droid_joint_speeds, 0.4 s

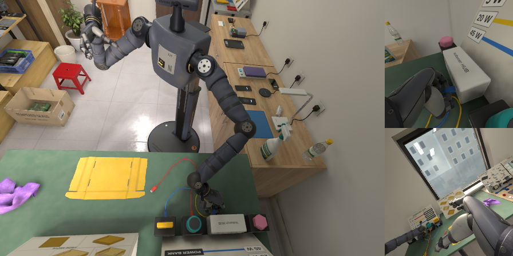R joints 42 29 8 141 81 -88 82, 376 -107 484, -4 93 -35, 99 10 14, 96, tips 15 -12 123, 21 106 124, 4 106 125, -13 107 122, -28 104 102. L joints 44 70 -70 81 -142 86 -16, 440 642 29, 33 31 -89, 69 -72 0, 2, tips 16 -35 106, 18 -60 108, 6 -45 63, -10 -42 56, -22 -42 51. Torso joints 775. Base. Camera 690 571 917, -51 -29 -81, -64 76 13

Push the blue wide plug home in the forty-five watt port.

[0.00, 0.00, 0.00, 0.00, 0.00, 0.00, 0.00, 0.00, 0.000, 0.000, 0.000, 0.000, 0.000, 0.000, 0.000, 0.000, 0.000, 0.000, 0.000, 0.000, 0.000, 0.000, 0.000, 0.01, 0.00, 0.00, -0.02, 0.00, -0.01, -0.02, 1.00, 0.000, 0.000, 0.000, 0.000, 0.000, 0.000, 0.000, 0.000, 0.000, 0.000, 0.000, 0.000, 0.000, 0.000, 0.000, 0.000, 0.000, 0.000, 0.000]
